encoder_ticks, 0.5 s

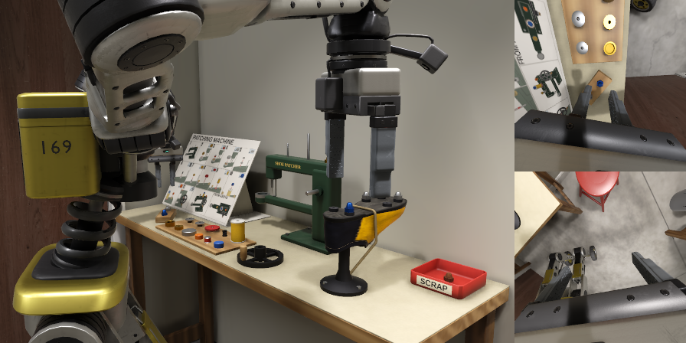R joints 6 107 15 123 -65 97 -144, 302 -354 327, 0 0 -100, 0 -100 0, 110. L joints 62 119 -93 80 -70 66 56, 117 686 134, 0 -1 -100, -99 -17 0, 32. Torso joints 385. Base. Camera 69 -850 426, 22 96 -17, 97 -23 -1
2112,3262,2215,3445,1311,3156,407,110,2756,3402,985,2962,1248,2795,2690,32,385,0,0,2048

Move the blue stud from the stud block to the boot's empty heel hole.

2112,3262,2215,3445,1311,3155,407,110,2780,3316,840,2849,1318,2692,2681,32,385,0,0,2048
